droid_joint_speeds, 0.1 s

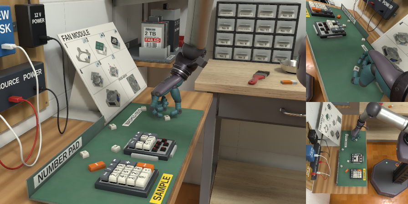R joints 6 75 -27 86 -92 -63 49, 520 -78 13, -16 14 -98, 66 75 0, 14, tips 18 27 106, 17 67 108, 7 43 74, -9 40 66, -21 39 59. Torso joints 861. Base. Camera 106 791 398, 44 -83 -33, -88 -47 1

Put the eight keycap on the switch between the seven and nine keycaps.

[0.00, 0.01, 0.00, -0.01, 0.00, 0.00, 0.00, 0.86, 0.000, 0.000, 0.000, 0.000, 0.000, 0.000, 0.000, 0.000, 0.000, 0.000, 0.000, 0.000, 0.000, 0.000, 0.000, 0.000, 0.000, 0.000, 0.00]
